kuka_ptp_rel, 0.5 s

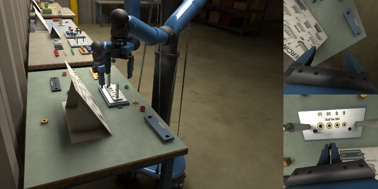R joints 16 -13 115 4 -106 22, 333 -275 105, -5 8 -100, 61 79 3, 10. L joints -21 49 67 0 -115 21, 639 -3 326, 0 0 -100, 0 100 0, 94. Torso joints 845. Base. Camera 1475 423 691, -84 -32 -44, -38 93 5

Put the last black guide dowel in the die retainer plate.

R: PTP_REL {A1 -11.73, A2 -0.17, A3 -1.60, A4 2.17, A5 2.75, A6 32.12}
R: GRIP(0.4)
